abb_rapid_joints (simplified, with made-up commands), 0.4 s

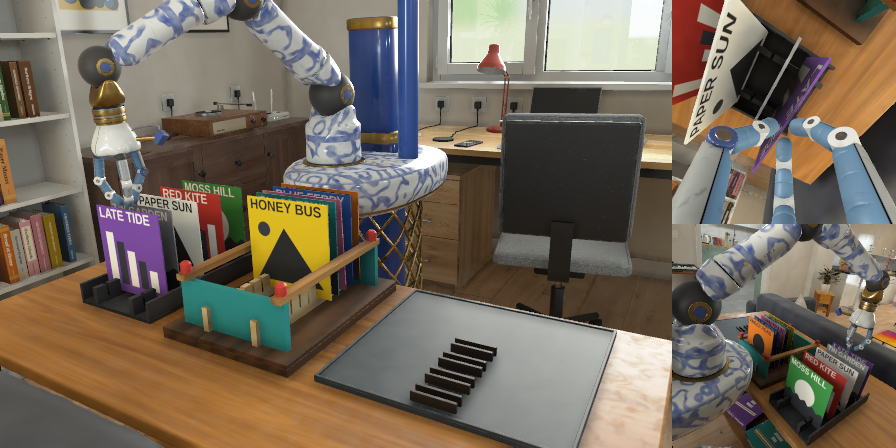R joints 10 44 -10 76 7 64 -21, 580 -155 225, -6 1 -100, 100 0 -6, 14, tips 0 -16 147, 13 8 146, -13 7 146. Torso joints 541. Base. Camera 1295 792 502, -80 -52 -30, -53 85 -4
MoveAbsJ [9.9,43.5,-10.5,76.1,7.2,64.4,-20.9], v10, fine, tool0;
g_MoveTo 14.2;
Set_thumb [0.0,-15.5,146.7];
Set_index [12.9,7.8,146.4];
Set_middle [-12.8,7.3,146.4];
Set_torso [540.7];
Set_base [0.0,0.0,0.0];

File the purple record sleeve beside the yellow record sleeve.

MoveAbsJ [10.5,44.3,-10.5,74.8,7.2,64.5,-21.3], v20, fine, tool0;
g_MoveTo 14.9;
Set_thumb [0.0,-15.7,146.8];
Set_index [13.9,7.2,146.6];
Set_middle [-13.1,7.6,146.5];
